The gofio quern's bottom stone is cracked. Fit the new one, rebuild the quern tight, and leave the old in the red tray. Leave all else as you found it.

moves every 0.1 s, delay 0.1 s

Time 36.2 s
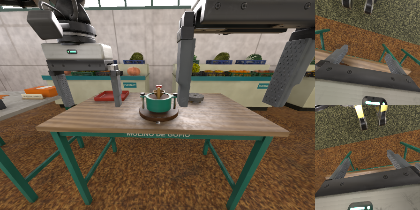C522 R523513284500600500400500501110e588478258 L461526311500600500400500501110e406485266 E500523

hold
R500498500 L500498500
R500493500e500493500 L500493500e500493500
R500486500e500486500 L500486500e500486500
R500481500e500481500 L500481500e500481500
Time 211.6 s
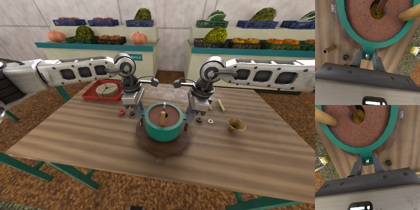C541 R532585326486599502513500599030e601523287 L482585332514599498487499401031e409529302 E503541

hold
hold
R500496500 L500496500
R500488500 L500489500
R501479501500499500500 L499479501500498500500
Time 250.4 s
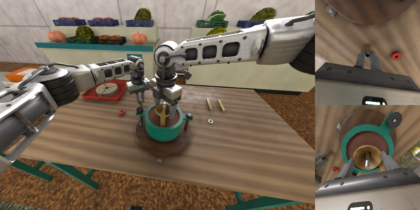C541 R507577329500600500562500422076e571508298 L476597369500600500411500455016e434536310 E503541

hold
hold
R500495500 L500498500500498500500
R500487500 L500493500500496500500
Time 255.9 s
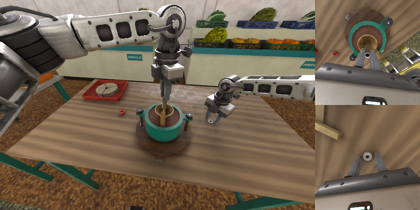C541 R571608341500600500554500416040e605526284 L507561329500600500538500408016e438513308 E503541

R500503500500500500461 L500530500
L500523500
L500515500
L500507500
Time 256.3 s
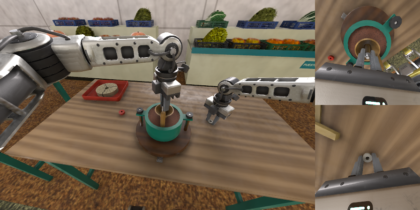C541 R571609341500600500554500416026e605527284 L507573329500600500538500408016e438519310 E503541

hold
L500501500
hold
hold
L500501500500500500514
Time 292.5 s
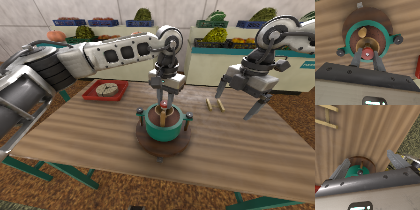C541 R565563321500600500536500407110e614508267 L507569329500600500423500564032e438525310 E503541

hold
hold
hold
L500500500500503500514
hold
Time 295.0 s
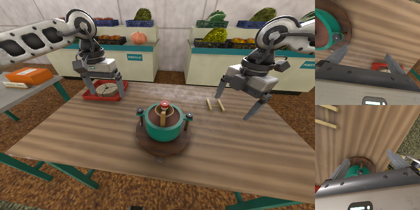C541 R565564321500600500536500407110e614508267 L450561337501600500401501516110e396522292 E503541

L499500500
hold
hold
hold
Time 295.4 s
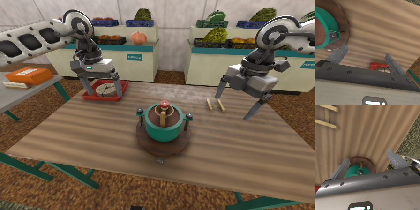C541 R565564321500600500536500407110e614508267 L449561337500600500401500514110e395522292 E503541

hold
hold
hold
hold
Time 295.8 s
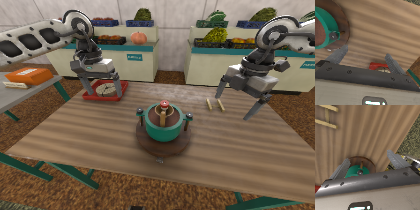C541 R565564321500600500536500407110e614508267 L449561337500600500401500514110e395522292 E503541

done
